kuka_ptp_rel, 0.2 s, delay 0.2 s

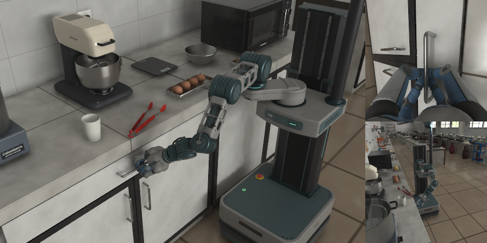R joints 41 -51 81 64 57 16 113, 682 -298 48, 21 -78 -59, -69 -55 47, 1, tips 0 -11 156, 11 0 156, 0 9 155, -9 0 155. Torso joints 518. Camera 1491 689 1024, -63 -58 -52, -68 73 0

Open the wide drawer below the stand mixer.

PTP_REL {A1 -2.93, A2 -0.94, A3 0.07, A4 0.25, A5 1.41, A6 2.53, A7 2.01}
GRIP(0.0)
SET_thumb({thumb_x 0.0, thumb_y 4.9, thumb_z -2.2})
SET_index({index_x -6.8, index_y 0.0, index_z -3.8})
SET_middle({middle_x 0.0, middle_y -6.9, middle_z -3.9})
SET_ring({ring_x 6.3, ring_y 0.0, ring_z -3.4})
